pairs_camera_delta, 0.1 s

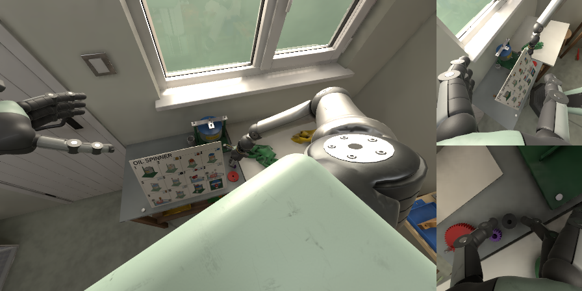R 82 94 918, -27 47 84, 25 -81 53, 40, tips 0 -30 145, 23 103 129, 0 28 146, -23 101 130. L -292 -47 331, 53 -19 83, 65 71 -26, 126, tips 0 76 145, 23 -74 147, 0 -74 147, -23 -74 147. Base. Camera 837, 0 -55 -84

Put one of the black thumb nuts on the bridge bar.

R: position x=+0 y=+0 z=+0 rotation rx=+0.1 ry=+0.0 rz=+0.0 grip=-3 thumb thumb_x=+0 thumb_y=+4 thumb_z=+0 index index_x=+0 index_y=+0 index_z=+0 middle middle_x=+0 middle_y=-2 middle_z=+1 ring ring_x=+0 ring_y=+1 ring_z=-1 | L: position x=+0 y=+0 z=+0 | base forward=+0 left=+0 turn_left=+0.0
